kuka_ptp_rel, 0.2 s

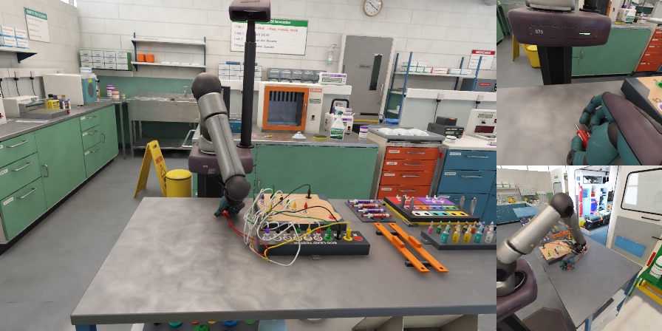R joints 3 57 20 92 -10 82 -121, 369 38 -1, -27 -45 -85, -88 46 4, 12, tips 17 28 107, 17 66 108, 6 43 73, -10 40 66, -22 39 59. Torso joints 700. Base. Camera 1384 43 506, -95 9 -30, 7 100 5

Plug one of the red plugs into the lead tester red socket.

PTP_REL {A1 -0.49, A2 1.08, A3 0.04, A4 -2.05, A5 0.01, A6 0.94, A7 0.14}
GRIP(11.3)
SET_middle({middle_x 0.1, middle_y 0.2, middle_z 1.0})
